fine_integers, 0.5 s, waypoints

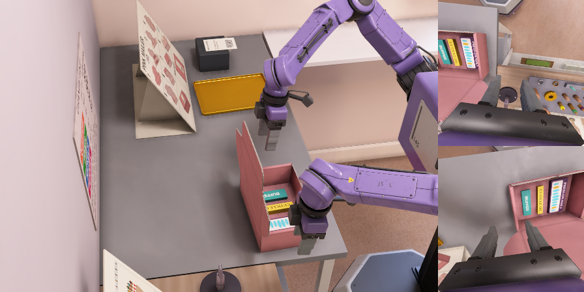R 533 -121 164, 12 8 -99, -9 99 7, 59. L 522 239 174, 8 -7 -99, 5 100 -7, 42. Camera 805 991 1186, -9 -73 -68, -99 13 0
53297,-12075,16411,-1317,30173,1128,5871,52207,23885,17447,783,30605,-1071,4182

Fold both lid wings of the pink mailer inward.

55004,-20726,18800,-1286,31421,1446,4971,51513,23734,18872,-1286,31290,-1426,4982
